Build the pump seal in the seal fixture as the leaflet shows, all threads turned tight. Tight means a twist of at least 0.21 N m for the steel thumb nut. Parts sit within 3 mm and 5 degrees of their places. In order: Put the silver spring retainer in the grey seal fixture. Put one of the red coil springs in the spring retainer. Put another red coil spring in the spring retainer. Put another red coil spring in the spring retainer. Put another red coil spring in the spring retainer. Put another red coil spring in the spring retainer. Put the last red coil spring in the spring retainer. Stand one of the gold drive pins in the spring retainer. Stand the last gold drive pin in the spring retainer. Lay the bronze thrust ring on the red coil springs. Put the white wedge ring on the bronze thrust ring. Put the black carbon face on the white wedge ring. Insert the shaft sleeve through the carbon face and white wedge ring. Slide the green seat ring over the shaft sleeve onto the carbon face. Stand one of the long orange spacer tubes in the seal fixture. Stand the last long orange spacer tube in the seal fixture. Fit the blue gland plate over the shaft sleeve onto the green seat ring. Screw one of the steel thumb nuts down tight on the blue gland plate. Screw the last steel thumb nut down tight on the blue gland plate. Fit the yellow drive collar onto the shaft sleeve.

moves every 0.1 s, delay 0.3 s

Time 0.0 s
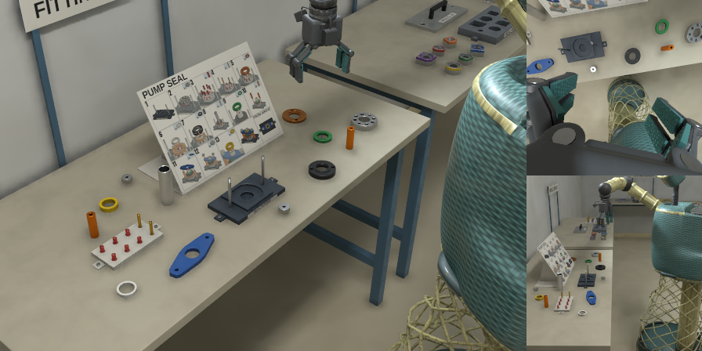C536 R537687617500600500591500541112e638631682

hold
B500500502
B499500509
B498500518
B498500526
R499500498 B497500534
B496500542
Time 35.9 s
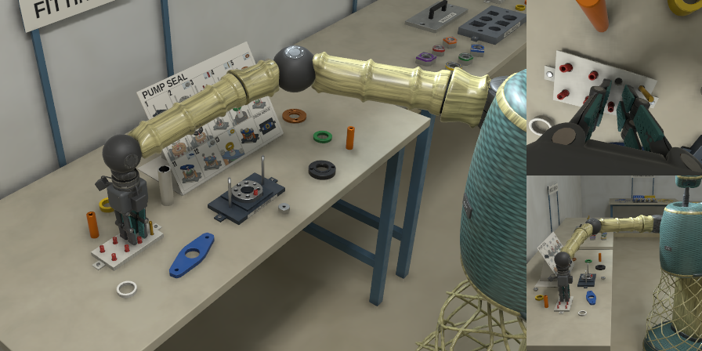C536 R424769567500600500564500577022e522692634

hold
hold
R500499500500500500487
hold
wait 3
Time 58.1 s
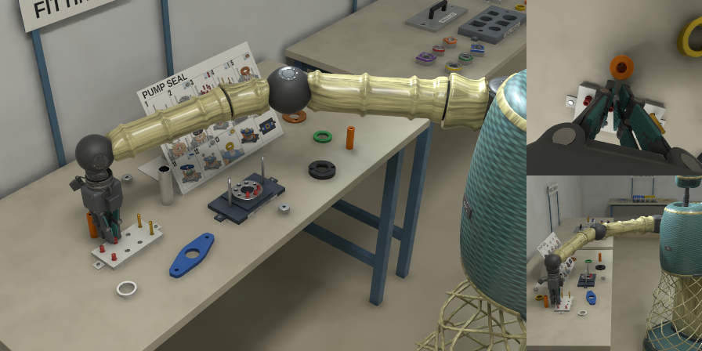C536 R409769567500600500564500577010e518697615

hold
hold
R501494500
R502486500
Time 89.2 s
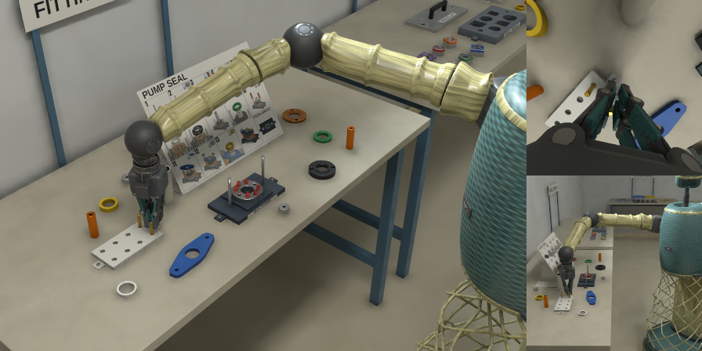C536 R436766577500600501598500480008e529683648

hold
hold
hold
hold
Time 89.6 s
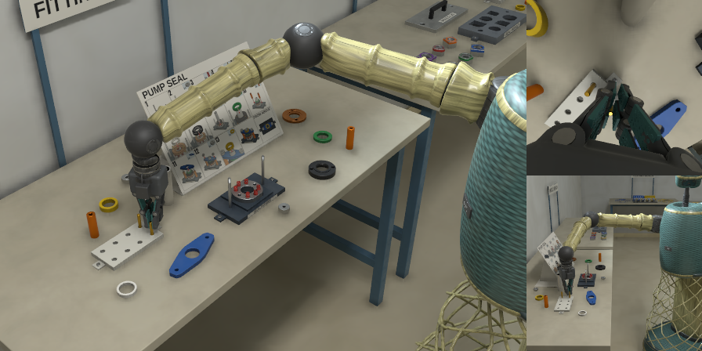C536 R435766577500600501598500480007e528683648

R500494500
R501487500
R507477503e506492510
R514471508
R524469515500499500500
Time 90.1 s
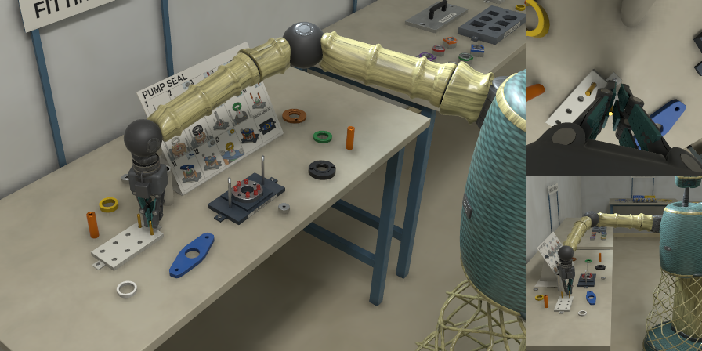C536 R436763577500600501598500480007e529682649

R532469520
R536471523
R539473524500499499500
R539475524
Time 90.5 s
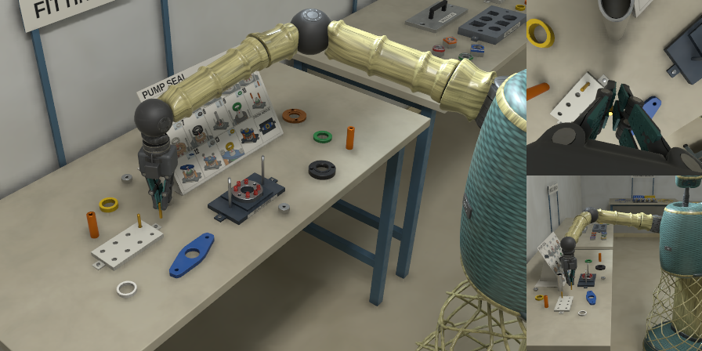C536 R445750583499600501598501481007e536675660

R539476524
R540478524
R541482525500499498500
R540489525
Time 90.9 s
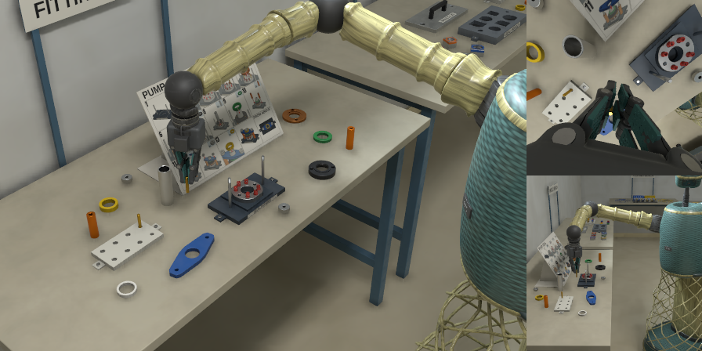C536 R460740592499600501598501482007e545670673

R539498524500499499500e531505531
R533512521
R526524517
R518533511
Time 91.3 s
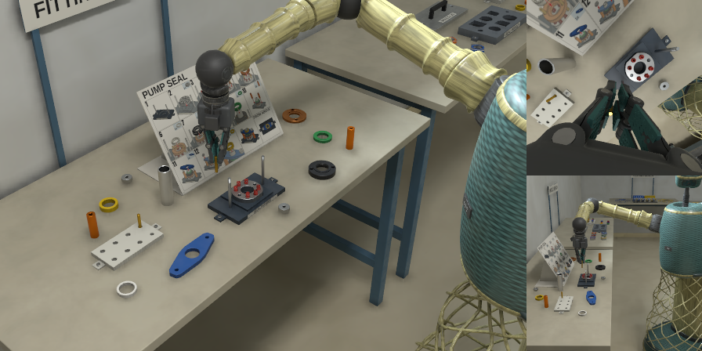C536 R480734605500600500599501483007e563667691

R511536506
R506534503
R503527501500499500500
R501518500
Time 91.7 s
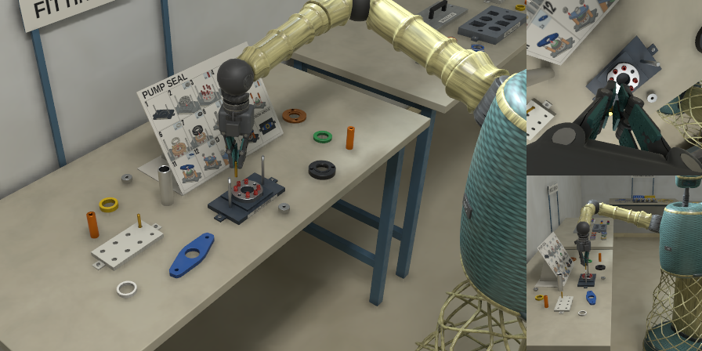C536 R488747610500600500599500483007e568673697

R500510499
R500504499
hold
hold
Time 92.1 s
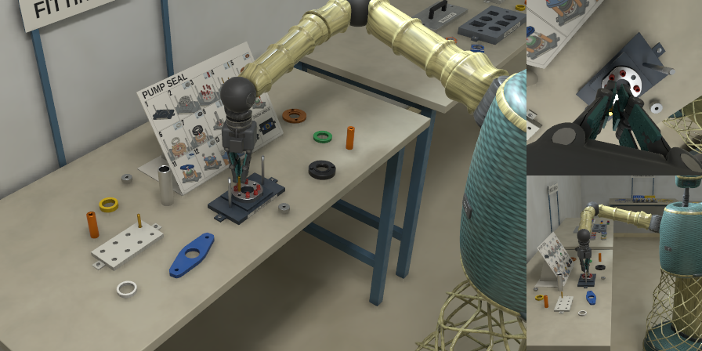C536 R489756611501600500599499484007e568676698

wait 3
R500500499
R500502499500501500500
R500504499
R500505499
R500504499
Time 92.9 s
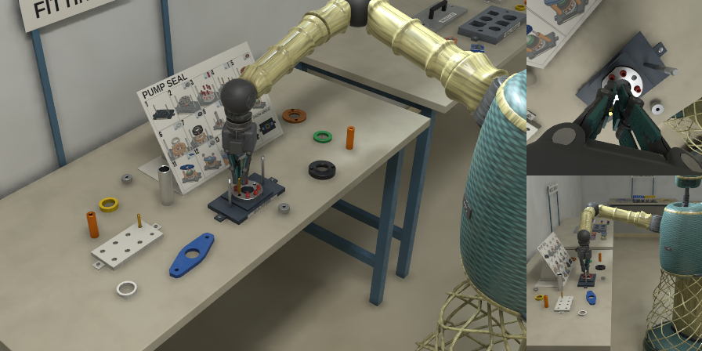C536 R489757610500600500599500484007e568676698

R500504499e500507502
R501504500e500505501
R501505500e500501500
R500504499e499503500
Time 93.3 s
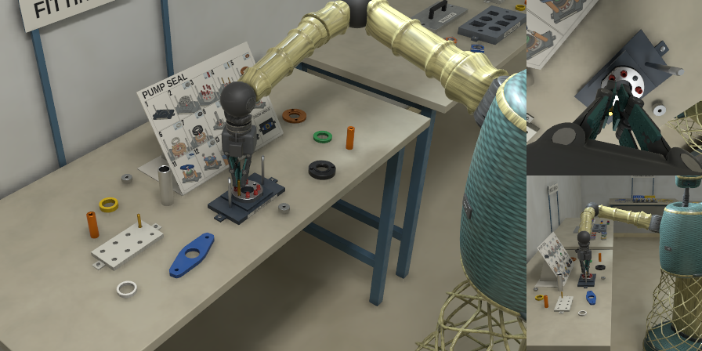C536 R489759610501600500599499483007e567677697

R500504499e499503500
R500503500
R500502500
hold
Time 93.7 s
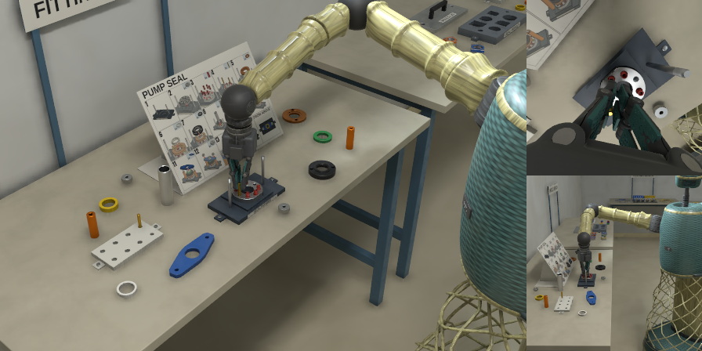C536 R489761610501600500599500483007e567679698

hold
R500501499500500499510
R500501499500500500507
R500500500500500500500
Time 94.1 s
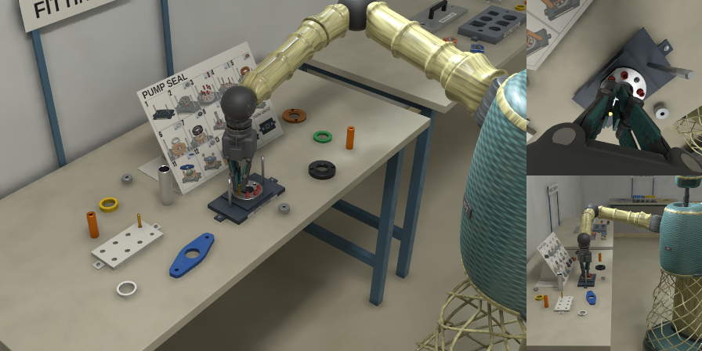C536 R489762610500600500599500483007e567679698

hold
hold
hold
hold
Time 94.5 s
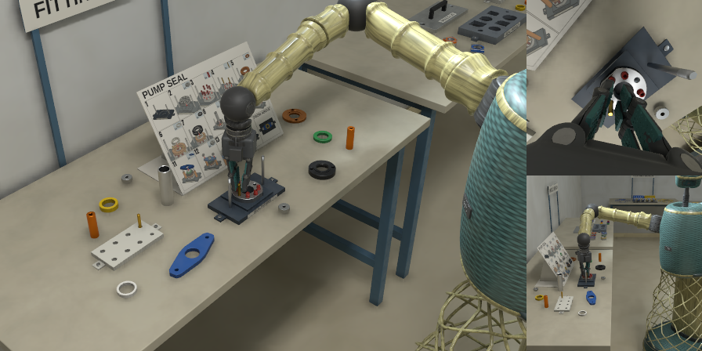C536 R489762611501600500599499483015e567679698

hold
hold
hold
hold
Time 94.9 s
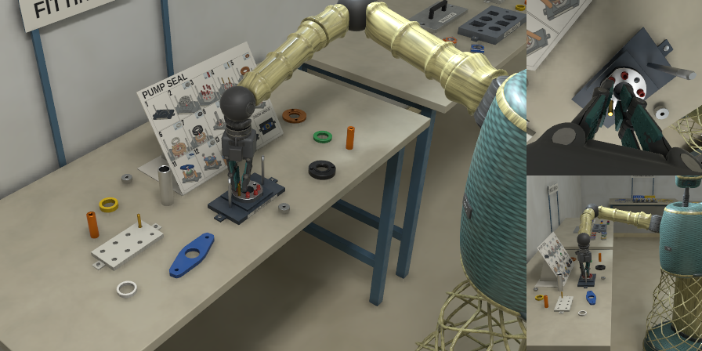C536 R489762611501600500599499483015e567679698

R500493499500500500506
R500485499
R499474499
R496465497
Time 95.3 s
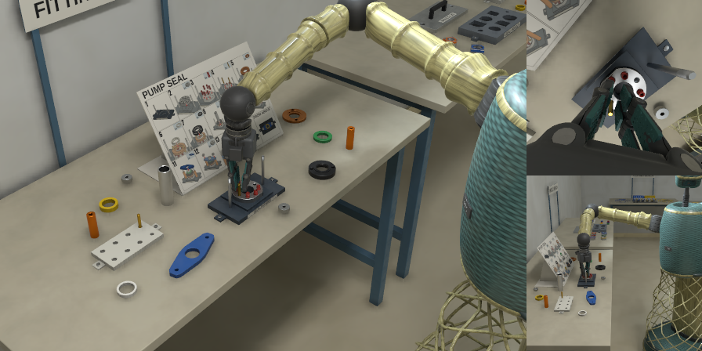C536 R489762611501600500599499483015e567679698

R488464494
R479470490
R467482486
R458491482
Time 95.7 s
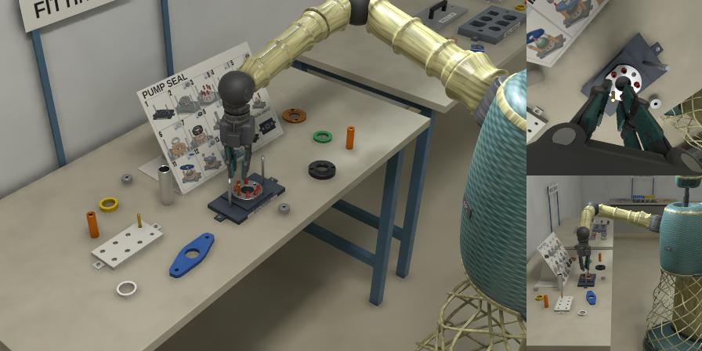C536 R486747609501600500599499483021e567673696

R454500480e467500468
R454507479e467506467
R454512480e468508466
R454516480e469509464
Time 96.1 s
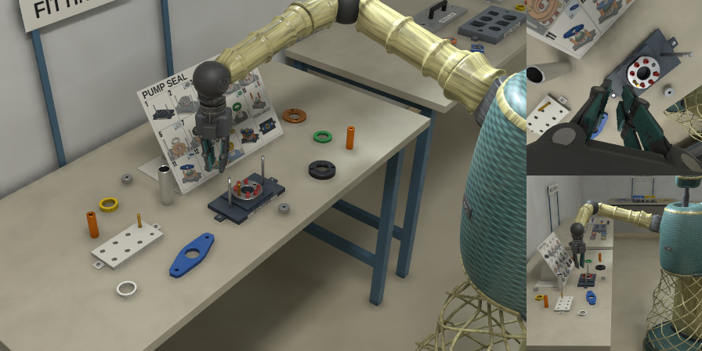C536 R471742603502600500599498483021e558670688

R454517480501500502500e470511463
R455517480
R458516482
R462515484
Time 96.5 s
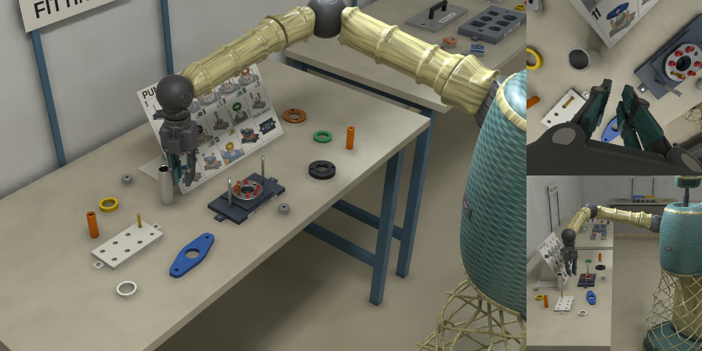C536 R451748594502600500599498483021e544673672

R468513486
R475510489
R484508493
R491505497
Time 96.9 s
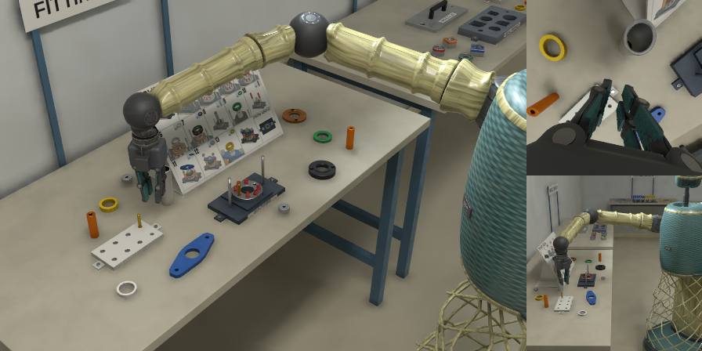C536 R433754587501600500599499483021e532678655

R496502499
hold
hold
hold
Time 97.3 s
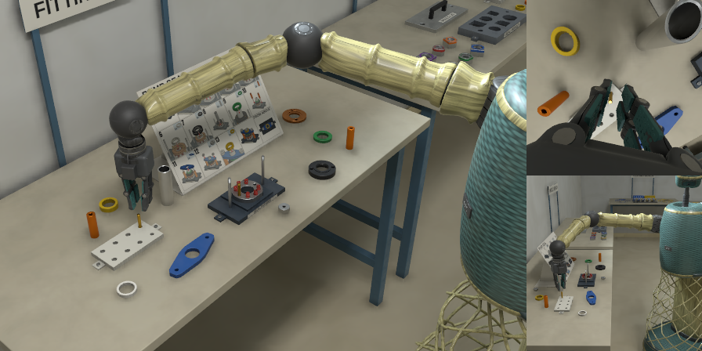C536 R427757584501600501599499483021e528682646

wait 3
R501504499
R501508499
R500513500499500500500
R500515500
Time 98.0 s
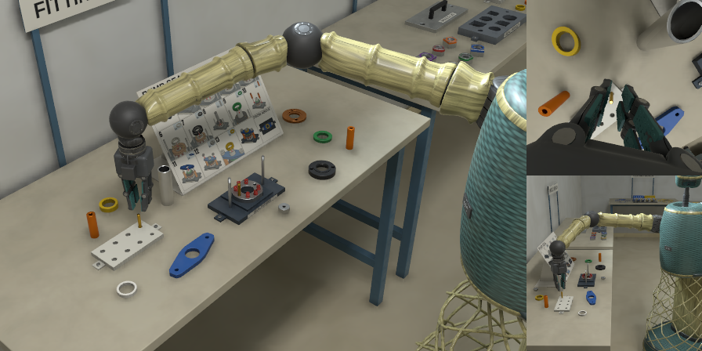C536 R427758584500600501599500483021e528682646

R500514500
R500510500500500501500
R500506500
R501504500
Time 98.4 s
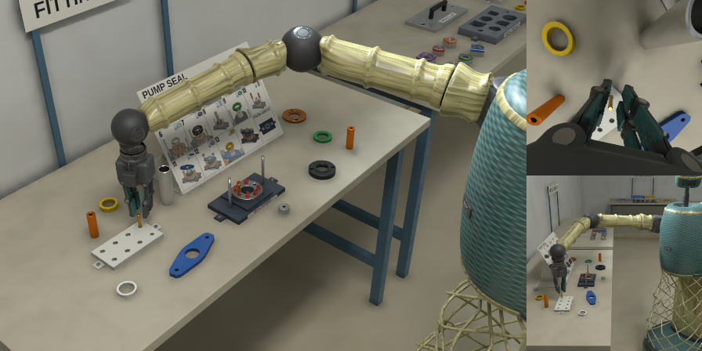C536 R427764584500600500599500483021e527685646

hold
hold
hold
R500499499500500500487
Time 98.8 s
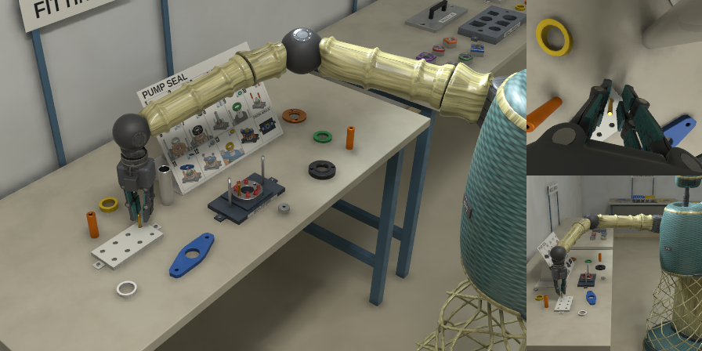C536 R427766584500600500599500483021e527686647

hold
hold
hold
hold
hold
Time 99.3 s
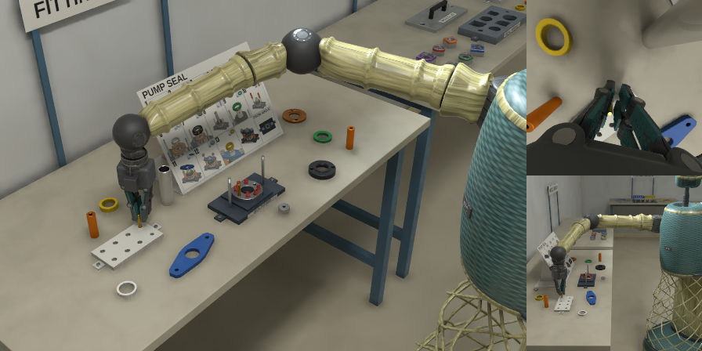C536 R427766584500600500599500483007e527686647

R500494500
R501486500
R504473501500499500500
R509463504500497500500
R519461510500492500500
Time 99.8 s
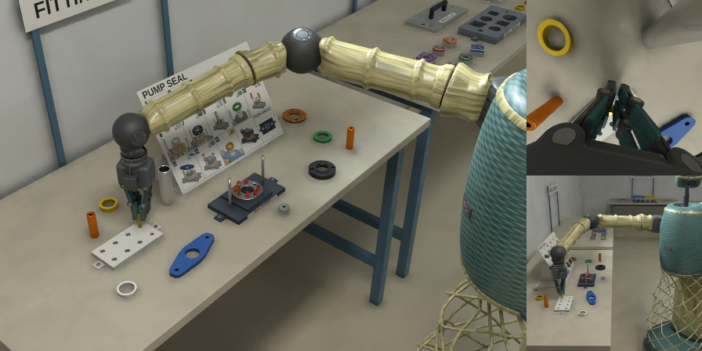C536 R427763584500600500599500483008e528685647

R529466515500488500500
R537474520500486499500
R541481522500484499500
R544488524500482499500
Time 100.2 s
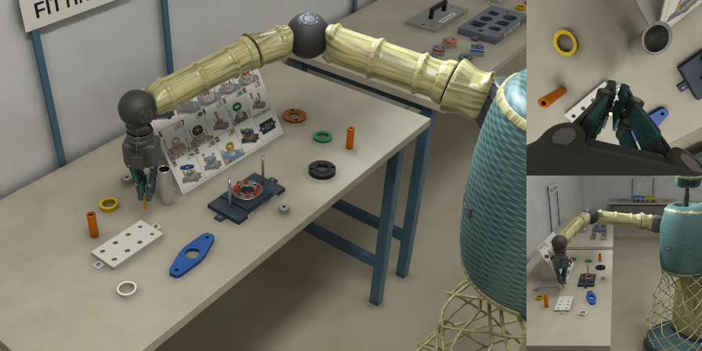C536 R435748588499600500600501494008e534676656

R545493524500481499500
R545497524500482499500e530503539
R545500524501482499500
R546503525501482499500
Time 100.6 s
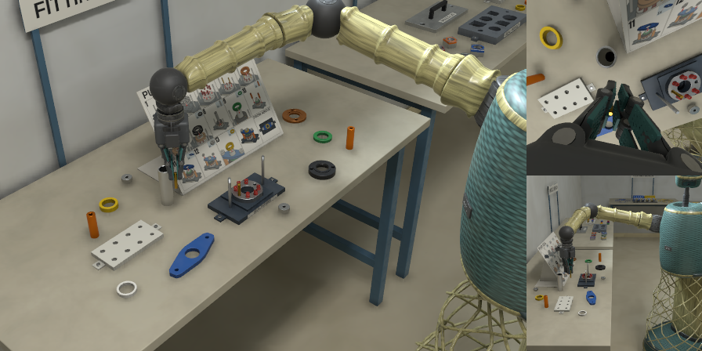C536 R451742597499600500599501517008e543672670

R545504524500482499500
R545507524500482498500
R544510523500482498500
R540516521500483499500
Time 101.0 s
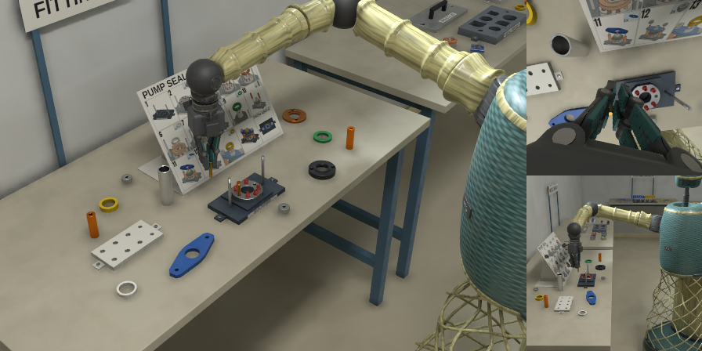C536 R471742608499600500590501543008e557673688

R535520518500486499500
R524522512500491499500e518515515
R513522506501495499500
R505518502
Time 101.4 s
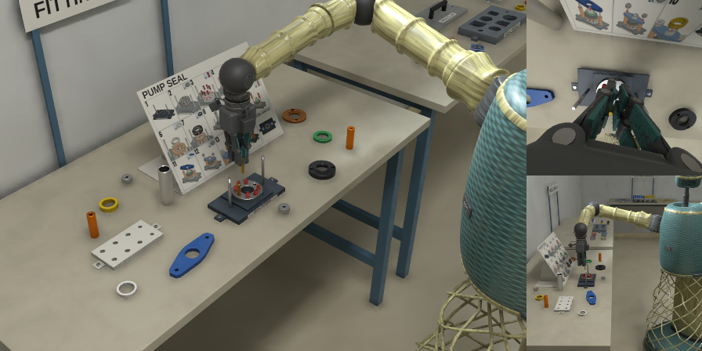C536 R489747618499600500576501565008e572676701

R502511500500499499500
R501505500
hold
hold
